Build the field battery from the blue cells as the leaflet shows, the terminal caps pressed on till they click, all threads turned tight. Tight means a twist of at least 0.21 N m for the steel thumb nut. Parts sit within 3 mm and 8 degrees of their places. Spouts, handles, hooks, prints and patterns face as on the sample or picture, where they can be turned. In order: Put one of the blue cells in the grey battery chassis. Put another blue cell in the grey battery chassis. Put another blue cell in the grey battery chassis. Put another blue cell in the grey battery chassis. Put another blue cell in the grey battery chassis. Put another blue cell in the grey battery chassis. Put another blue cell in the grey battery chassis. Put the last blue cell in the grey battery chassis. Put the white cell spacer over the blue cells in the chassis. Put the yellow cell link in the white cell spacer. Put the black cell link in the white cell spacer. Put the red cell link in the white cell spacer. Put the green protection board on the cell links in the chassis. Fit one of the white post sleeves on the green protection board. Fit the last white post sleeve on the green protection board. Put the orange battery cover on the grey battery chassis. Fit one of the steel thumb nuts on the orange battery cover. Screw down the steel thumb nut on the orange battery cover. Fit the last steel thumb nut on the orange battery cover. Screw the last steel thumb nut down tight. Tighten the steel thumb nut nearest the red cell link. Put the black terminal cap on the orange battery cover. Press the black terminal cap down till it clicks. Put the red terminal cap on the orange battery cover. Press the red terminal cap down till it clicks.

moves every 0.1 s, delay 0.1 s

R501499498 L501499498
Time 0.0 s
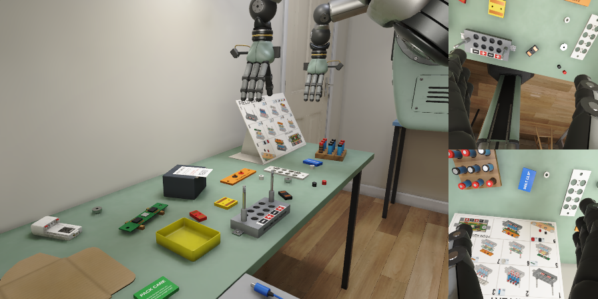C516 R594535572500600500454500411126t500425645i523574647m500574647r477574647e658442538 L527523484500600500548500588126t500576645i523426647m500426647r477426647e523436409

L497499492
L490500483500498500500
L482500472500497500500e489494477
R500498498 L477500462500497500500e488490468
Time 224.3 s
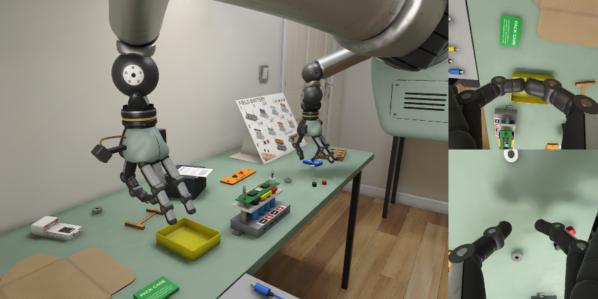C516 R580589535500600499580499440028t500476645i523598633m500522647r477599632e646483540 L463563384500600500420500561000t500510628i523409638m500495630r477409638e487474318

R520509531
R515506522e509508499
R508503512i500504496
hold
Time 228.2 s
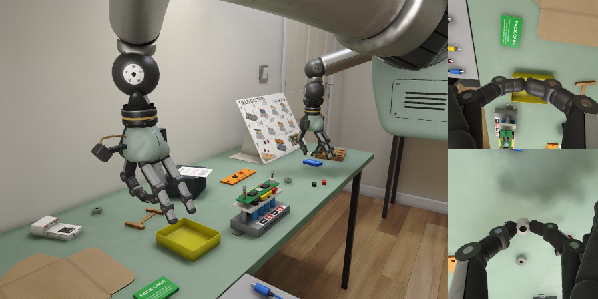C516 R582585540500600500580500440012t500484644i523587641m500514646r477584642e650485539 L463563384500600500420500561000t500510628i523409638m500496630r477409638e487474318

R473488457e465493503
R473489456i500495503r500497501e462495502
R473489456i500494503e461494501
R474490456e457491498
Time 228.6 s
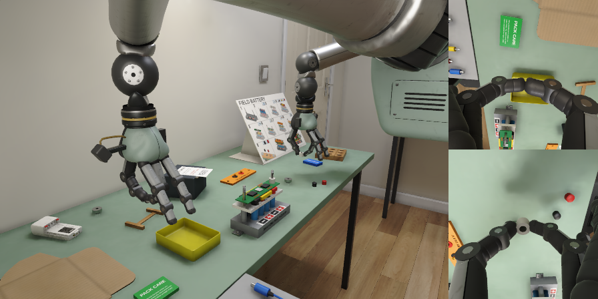C516 R570580521500600500580500440012t500484644i523583643m500514646r477578645e636482540 L463563384500600500420500561000t500510628i523409638m500496630r477409638e487474318

R474490457e453485494
R473490457500500501500e454485492
R473490457e454488489
R474490456e453487485
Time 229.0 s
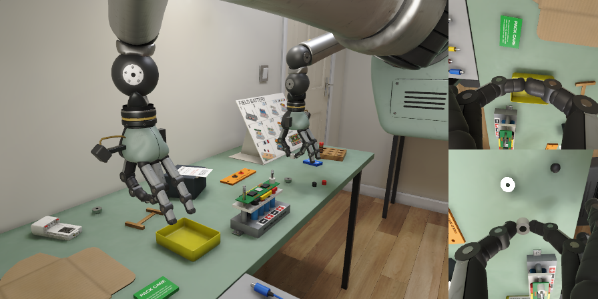C516 R557576502500600501580501440012t500484644i523579645m500514646r477578645e617476538 L463563384500600500420500561000t500510628i523409638m500496630r477409638e487473318

R474490457e452483480
R474489457e454487478
R474489457e456493476
R474490457e459496475
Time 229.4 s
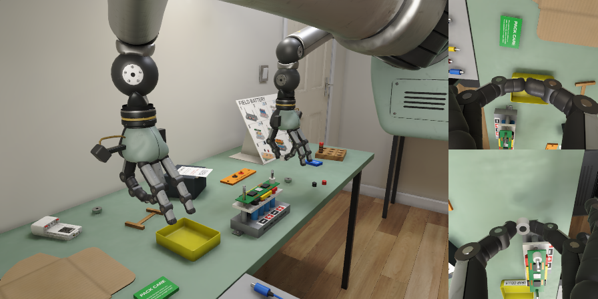C516 R545571483500600501580500440012t500484644i523579645m500514646r477578645e596470530 L463563384500600500420500561000t500510628i523409638m500496630r477409638e487473318

R474490457e461495472
R474490457e462485465
R474489457e465483463
R475489458e469490464
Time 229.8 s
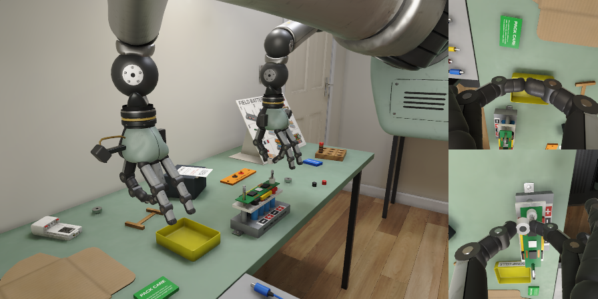C516 R533567464500600501580500440012t500484644i523579645m500514646r477578645e577466517 L463563384500600500420500561000t500510628i523409638m500496630r477409638e487473318

R475490458
R475491458
R475494458
R476498459
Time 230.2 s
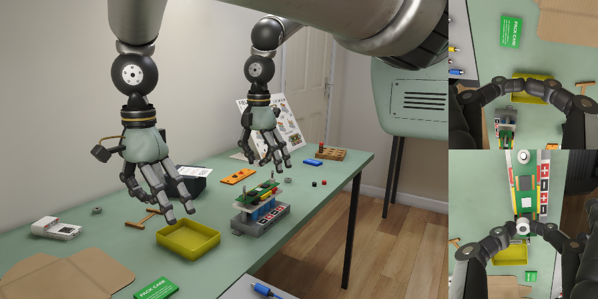C516 R521563445500600501580500440012t500484644i523579645m500514646r477578645e564463501 L463563384500600500420500561000t500510628i523409638m500496630r477409638e487473318

R482505468
R489510480
R495508492
R500503499
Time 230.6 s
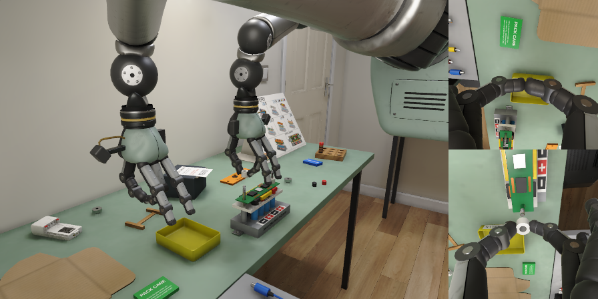C516 R513566433500600501580500440012t500484644i523579645m500514646r477578645e556466487 L463563384500600500420500560000t500510628i523409638m500496630r477409638e486473318

hold
hold
hold
R501501500
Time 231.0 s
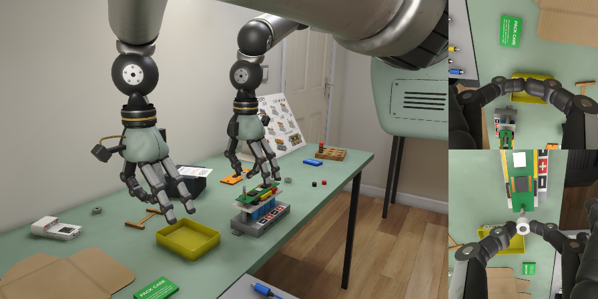C516 R513567433500600500580500440012t500484644i523579645m500514646r477578645e555467487 L463563384500600500420500561000t500510628i523409638m500496630r477409638e486473318

R501504501
R502505501
R502505501
R502504500
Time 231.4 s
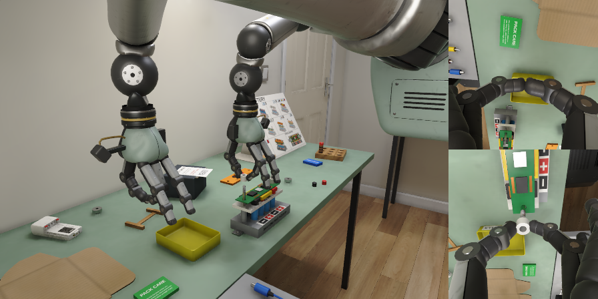C516 R513569433500600500580500440012t500484644i523579645m500514646r477578645e555468487 L463563384500600500420500561000t500510628i523409638m500496630r477409638e487473318

R501504500
R501505500
R502505501
R502505501
